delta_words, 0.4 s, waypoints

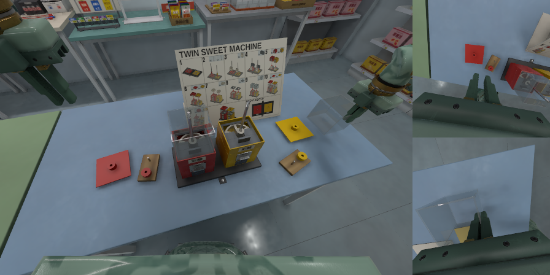R 513 396 374, 1 100 1, 30 0 -95, 3. L -289 197 244, 0 100 -1, 97 0 25, 14. Base. Head 0 54. Camera 499, 0 81 59, 100 0 0

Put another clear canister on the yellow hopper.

R left 116 up 113 near 23 tipnear 2 ccw 28 close 3 L near 1 B500500500
